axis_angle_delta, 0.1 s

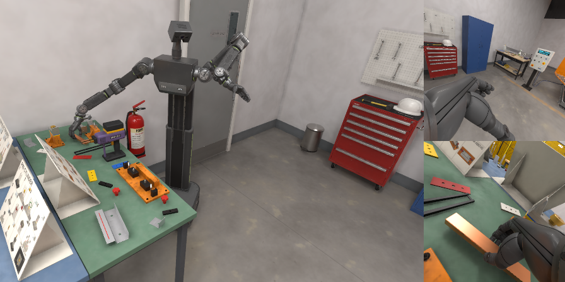R 340 -621 35, -3 13 -99, 93 -36 -7, 21, tips 14 23 104, 18 56 105, 3 56 106, -11 56 102, -23 51 92. L 365 480 515, 69 38 -61, 49 -87 2, 81, tips 13 10 103, 18 -89 104, 3 -89 105, -11 -90 102, -24 -88 86. Base. Camera 1787 525 1009, -87 -11 -49, -18 98 10

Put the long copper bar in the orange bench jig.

right position: 0.0 0.0 3.2; rotation: 0.30 -0.92 0.25 0.1; gripper: 0.6; thumb: 0.1 2.4 -0.9; index: -0.1 -1.4 -0.5; middle: 0.0 -0.8 -0.3; ring: 0.0 -0.3 -0.1; little: 0.0 0.0 0.0
left position: -0.1 0.1 0.0; rotation: -0.72 -0.69 -0.04 0.1
base: 0.0 0.0 0.0
